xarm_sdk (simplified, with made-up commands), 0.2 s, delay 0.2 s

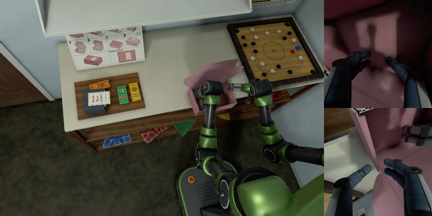R 580 -116 861, 52 32 -79, 6 91 41, 26, tips 0 -22 146, 12 21 146, -12 21 147. L 584 36 790, 14 -47 -87, 24 87 -43, 30, tips 0 24 145, 12 -23 146, -12 -23 147. Base. Camera 166 510 1900, 34 -17 -93, -24 -97 9
right.set_servo_cartesian([580.1, -116.3, 860.6, 152.7, 26.8, 163.2])
right.set_gripper_position(175)
right.move_thumb(0.0, -22.5, 145.6)
right.move_index(11.5, 20.6, 146.5)
right.move_middle(-11.5, 20.6, 146.5)
left.set_servo_cartesian([583.9, 35.5, 789.6, -153.9, 13.3, 170.9])
left.set_gripper_position(201)
left.move_thumb(0.0, 23.9, 145.3)
left.move_index(11.5, -23.0, 146.4)
left.move_middle(-11.5, -23.0, 146.5)
base.move(0.0, 0.0, 0.0)

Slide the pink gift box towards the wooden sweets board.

right.set_servo_cartesian([573.1, -113.7, 846.1, 177.3, 23.6, 181.2])
right.set_gripper_position(126)
right.move_thumb(0.0, -19.4, 145.7)
right.move_index(11.5, 17.3, 147.0)
right.move_middle(-11.5, 17.3, 147.1)
left.set_servo_cartesian([581.3, 35.8, 778.3, -153.5, 12.5, 171.1])
left.set_gripper_position(340)
left.move_thumb(0.0, 44.9, 148.3)
left.move_index(11.5, -23.1, 146.3)
left.move_middle(-11.5, -22.7, 146.6)
base.move(0.0, 0.1, 0.0)
